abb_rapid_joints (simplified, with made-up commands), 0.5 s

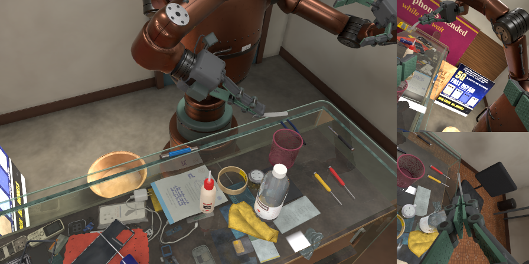R joints 132 7 124 82 -66 -110 6, 680 -222 321, 42 73 -53, 55 26 79, 2. L joints 46 54 -5 91 -41 79 -35, 519 175 377, -7 -100 -7, -95 5 32, 138. Torso joints 362. Camera 1122 -583 814, -62 31 -72, 42 91 3
T_ROB_R: MoveAbsJ [131.7,6.9,123.5,81.5,-66.4,-109.8,5.7], v10, fine, tool0;
T_ROB_R: g_MoveTo 1.6;
T_ROB_L: MoveAbsJ [45.7,54.1,-5.2,91.3,-40.9,79.0,-34.7], v10, fine, tool0;
T_ROB_L: g_MoveTo 138.0;
Set_torso [362.4];

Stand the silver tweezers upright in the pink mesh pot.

T_ROB_R: MoveAbsJ [133.9,1.2,122.9,78.4,-69.1,-111.6,-10.7], v150, fine, tool0;
T_ROB_R: g_MoveTo 0.0;
